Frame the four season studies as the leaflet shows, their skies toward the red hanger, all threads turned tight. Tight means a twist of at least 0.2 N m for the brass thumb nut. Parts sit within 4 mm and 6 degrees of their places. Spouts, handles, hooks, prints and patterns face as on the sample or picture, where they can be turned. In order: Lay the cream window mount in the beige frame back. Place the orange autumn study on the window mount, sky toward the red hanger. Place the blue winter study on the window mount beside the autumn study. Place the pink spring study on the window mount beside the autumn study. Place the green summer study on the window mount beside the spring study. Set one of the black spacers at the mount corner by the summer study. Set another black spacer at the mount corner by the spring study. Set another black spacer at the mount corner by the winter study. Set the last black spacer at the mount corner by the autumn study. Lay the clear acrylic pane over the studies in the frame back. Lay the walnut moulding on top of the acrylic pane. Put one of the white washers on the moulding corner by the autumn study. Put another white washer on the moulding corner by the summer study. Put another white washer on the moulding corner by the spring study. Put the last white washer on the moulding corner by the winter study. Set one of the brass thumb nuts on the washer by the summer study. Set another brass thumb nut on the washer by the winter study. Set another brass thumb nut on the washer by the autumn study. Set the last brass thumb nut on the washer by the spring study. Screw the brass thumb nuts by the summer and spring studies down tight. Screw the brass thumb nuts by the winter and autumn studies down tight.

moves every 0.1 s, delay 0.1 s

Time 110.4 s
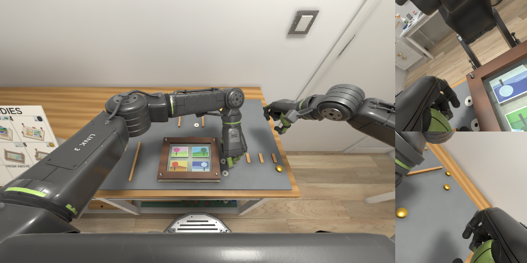C554 R568608335500600500465500594019t516523607i517571607m506543574r490540566l479539560e630560258 L526629312500600499487501599019t517477607i517430608m506456574r490460566l479461559e460569310 E500554

L499505499501509500500
L499502499500504500500
L499500499500501500500
hold
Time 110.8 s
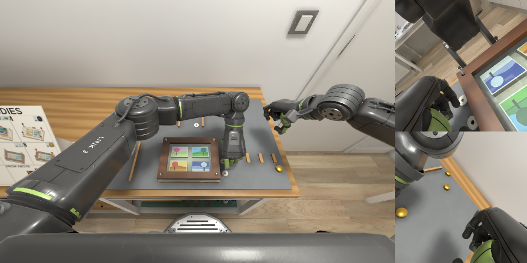C554 R568608335500600500465500594019t516523607i517571607m506543574r490540566l479539560e630560258 L526632313500600499501501600019t517477607i517430608m506456574r490460566l479461559e464570309 E500554

hold
L499507500
L498516500e505515495
L498518500e505516494
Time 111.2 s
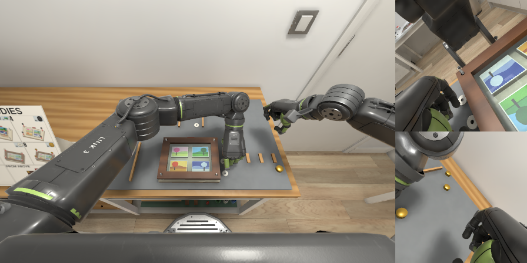C554 R568608335500600500465500594019t516523607i517571607m506543574r490540566l479539560e630560258 L526633313500600500502500600019t517477607i517430608m506456574r490460566l479461559e465570308 E500554

L499514499t501495500i501505500e504511495
L499507499
L499503499i500505500
Lt500498500i500505500
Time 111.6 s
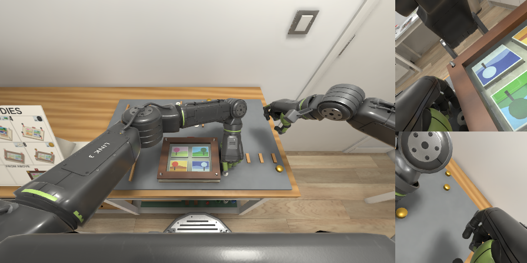C554 R568608335500600500465500594019t516523607i517571607m506543574r490540566l479539560e630560258 L526639313500600499502501600015t517475607i517432608m506456574r490460566l479461559e466575306 E500554

Lt500499500i501505500
Lt500498500i501505500
Lt500497500i501505500
Lt500500499i500501499
